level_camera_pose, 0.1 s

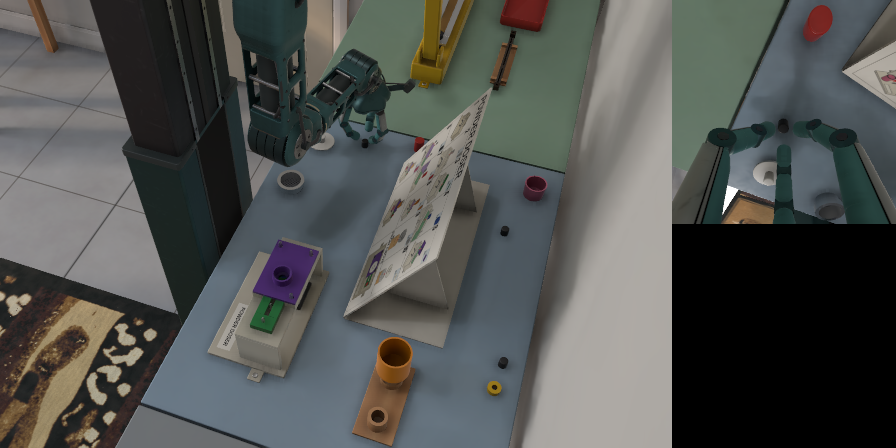R 67 1116 1142, 1 100 0, -33 0 -94, 25, tips 0 -21 152, 18 11 152, -18 10 153. Base. Camera 1159, 0 78 62, 100 0 0
R517779535501600500467500406025t500500500i500500500m500500500 B500500500

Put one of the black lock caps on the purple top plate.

R517780535501600500467500406026
